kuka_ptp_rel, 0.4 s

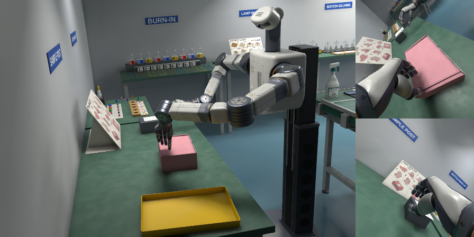R joints 45 84 -91 120 -57 -53 133, 509 -371 917, 75 1 -66, 66 1 75, 28, tips 15 25 125, 21 69 125, 4 68 126, -12 69 121, -27 71 109. L joints 77 32 -83 72 112 -66 -61, 603 94 926, 1 -1 -100, 5 100 -1, 40, tips 15 -20 124, 21 -74 125, 4 -75 126, -13 -75 122, -27 -77 109. Torso joints 701. Base. Camera 815 1592 1544, -16 -94 -31, -98 19 -7

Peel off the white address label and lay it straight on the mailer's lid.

R: PTP_REL {A1 -4.22, A2 1.75, A3 -0.91, A4 -13.95, A5 -17.28, A6 -2.41, A7 21.74}
R: GRIP(27.6)
L: PTP_REL {A1 -0.03, A2 0.19, A3 0.04, A4 0.22, A5 0.00, A6 0.02, A7 0.01}
L: GRIP(39.8)
